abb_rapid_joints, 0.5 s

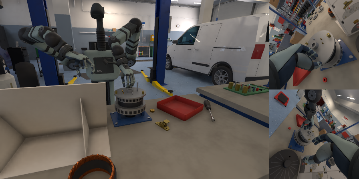R joints 147 48 49 107 25 -35 -72, 484 -127 242, 9 19 -98, 41 89 21, 57, tips 13 5 105, 20 75 106, 5 74 106, -8 34 55. L joints 148 4 49 110 58 -11 26, 496 73 161, 1 -1 -100, -94 -35 0, 18, tips 14 -24 105, 18 -54 105, 4 -55 105, -10 -57 103. Torso joints 620. Base. Camera 1184 -107 384, -90 30 -33, 31 95 1
T_ROB_R: MoveAbsJ [147.1,48.2,48.6,106.9,25.1,-34.6,-71.9], vmax, fine, tool0;
T_ROB_R: g_MoveTo 57.1;
T_ROB_R: Set_thumb [12.6,4.8,104.8];
T_ROB_R: Set_index [19.7,74.6,105.5];
T_ROB_R: Set_middle [5.4,74.3,105.7];
T_ROB_R: Set_ring [-8.2,33.6,55.2];
T_ROB_L: MoveAbsJ [148.4,3.9,48.8,110.2,57.6,-11.2,26.1], vmax, fine, tool0;
T_ROB_L: g_MoveTo 18.0;
T_ROB_L: Set_thumb [14.0,-24.0,104.6];
T_ROB_L: Set_index [17.6,-54.2,105.3];
T_ROB_L: Set_middle [3.5,-54.8,105.2];
T_ROB_L: Set_ring [-10.4,-57.5,102.5];
Set_torso [620.4];
Set_base [0.0,0.0,0.0];

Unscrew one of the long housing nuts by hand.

T_ROB_R: MoveAbsJ [147.1,48.1,48.6,107.0,25.1,-34.5,-71.9], vmax, fine, tool0;
T_ROB_R: g_MoveTo 56.9;
T_ROB_R: Set_index [19.6,74.7,105.5];
T_ROB_R: Set_middle [5.4,74.1,105.7];
T_ROB_R: Set_ring [-8.2,33.7,54.5];
T_ROB_L: MoveAbsJ [149.1,11.6,46.8,114.6,54.6,-6.8,17.3], vmax, fine, tool0;
T_ROB_L: g_MoveTo 17.7;
T_ROB_L: Set_thumb [13.0,-24.1,104.7];
T_ROB_L: Set_index [17.7,-54.2,105.0];
T_ROB_L: Set_middle [3.4,-54.5,105.2];
T_ROB_L: Set_ring [-10.5,-54.7,102.2];
Set_base [0.1,-0.2,0.0];
